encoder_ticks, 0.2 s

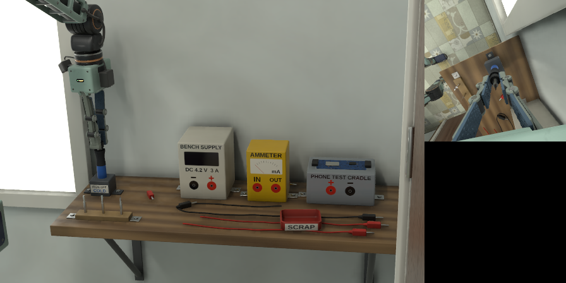R joints -8 56 -11 64 10 60 90, 673 18 140, 2 -1 -100, 100 -6 2, 20. Torso joints 413. Base. Camera -754 -712 664, 90 28 -33, 29 -96 -4
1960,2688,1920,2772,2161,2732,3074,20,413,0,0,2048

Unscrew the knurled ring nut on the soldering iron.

1992,2686,1983,2769,2101,2731,2804,12,413,0,0,2048
